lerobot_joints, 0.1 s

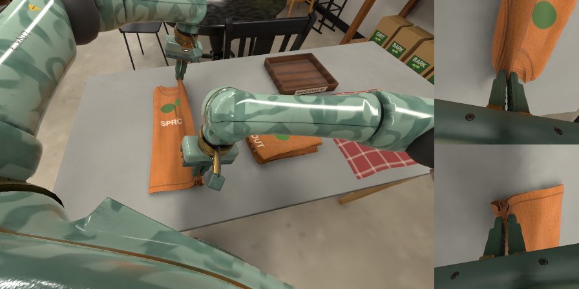R joints 97 -2 -96 104 112 -80 91, 317 138 56, -18 27 -94, -56 76 33, 6. L joints 111 30 -120 55 135 -107 93, 617 360 73, -17 26 -95, -57 76 31, 5. Torso joints 235. Base. Camera 175 27 455, 49 21 -84, 39 -92 0
{"right_j1.pos": 96.8, "right_j2.pos": -1.9, "right_j3.pos": -96.2, "right_j4.pos": 103.7, "right_j5.pos": 111.9, "right_j6.pos": -79.7, "right_j7.pos": 91.2, "right_grip.pos": 6, "left_j1.pos": 111.1, "left_j2.pos": 29.9, "left_j3.pos": -120.0, "left_j4.pos": 55.0, "left_j5.pos": 134.9, "left_j6.pos": -107.5, "left_j7.pos": 92.5, "left_grip.pos": 4, "t1.pos": 235.3, "forward.pos": 0.0, "left.pos": 0.0, "turn_left.pos": 0.0}

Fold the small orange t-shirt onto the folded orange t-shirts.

{"right_j1.pos": 96.0, "right_j2.pos": -0.9, "right_j3.pos": -96.4, "right_j4.pos": 103.7, "right_j5.pos": 111.4, "right_j6.pos": -79.3, "right_j7.pos": 90.5, "right_grip.pos": 6, "left_j1.pos": 109.2, "left_j2.pos": 27.4, "left_j3.pos": -119.6, "left_j4.pos": 51.6, "left_j5.pos": 134.5, "left_j6.pos": -107.1, "left_j7.pos": 91.5, "left_grip.pos": 6, "t1.pos": 235.3, "forward.pos": 0.0, "left.pos": -0.1, "turn_left.pos": 0.0}
